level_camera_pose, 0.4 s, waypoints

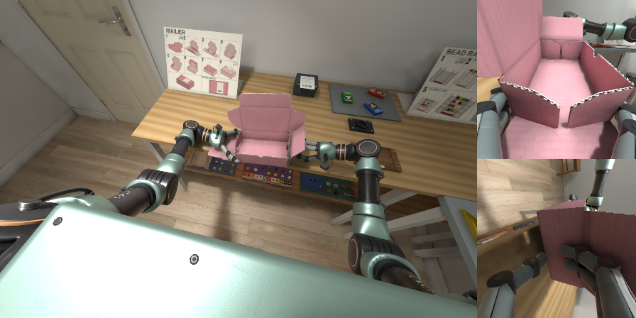R 231 558 394, -84 44 33, -41 -90 16, 20, tips 0 -21 145, 12 14 144, -12 18 146. L 16 594 453, 96 20 -19, -20 2 -98, 126, tips 0 86 139, 12 -66 148, -12 -64 147. Base. Head 13 57. Camera 619, 0 84 54, 100 0 0
R558639348416544533459410516020t500500500i500500500m500500500 L504649363596520481480502402126t500500500i500500500m500500500 B500500500 E500500

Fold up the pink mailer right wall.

R557640349416544533459410516037i500527506m500507501 L505649363596520481481500402119t500483508i500507502m500525502
